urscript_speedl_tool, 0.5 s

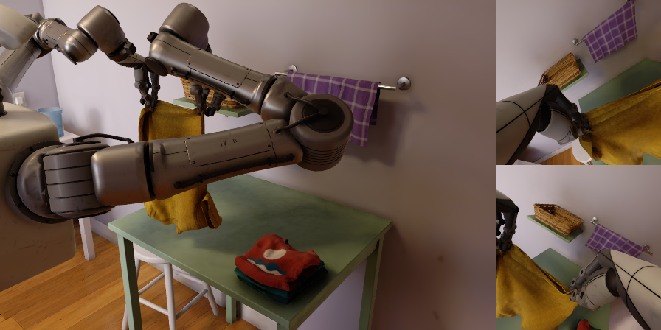R -107 241 991, -14 98 15, 53 -5 84, 0, tips 18 45 134, 27 55 136, 2 52 136, -11 49 130. L -266 254 1121, 3 100 5, -54 6 -84, 0, tips 18 -48 134, 27 -54 136, 7 -59 136, -11 -51 132. Base. Camera 662, 0 36 93, 100 0 0

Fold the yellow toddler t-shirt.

speedl(in_tool([-0.007, -0.030, 0.011, 0.07, -0.04, 0.07]), a=5) # right
rq_move(255) # right
set_thumb([0.000, 0.000, 0.000]) # right
set_index([0.000, 0.000, 0.000]) # right
set_middle([0.000, 0.000, 0.000]) # right
set_ring([0.000, 0.000, 0.000]) # right
speedl(in_tool([0.007, 0.030, 0.014, -0.09, -0.01, -0.39]), a=5) # left
rq_move(255) # left
set_thumb([0.000, 0.000, 0.000]) # left
set_index([0.000, 0.000, 0.000]) # left
set_middle([0.000, 0.000, 0.000]) # left
set_ring([0.000, 0.000, 0.000]) # left
set_base([0.000, 0.000, 0.000])
